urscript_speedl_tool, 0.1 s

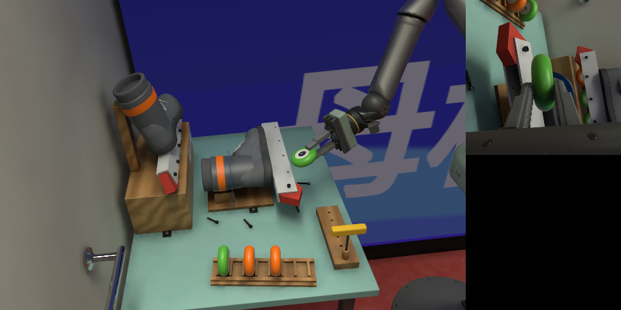R 166 662 915, -84 30 -45, -37 -93 7, 24. Base. Camera 833, -4 58 81, 100 7 0

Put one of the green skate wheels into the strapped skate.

speedl(in_tool([-0.152, -0.127, -0.074, -0.77, -0.29, -0.53]), a=5)
rq_move(255)
set_base([0.000, 0.000, 0.00])
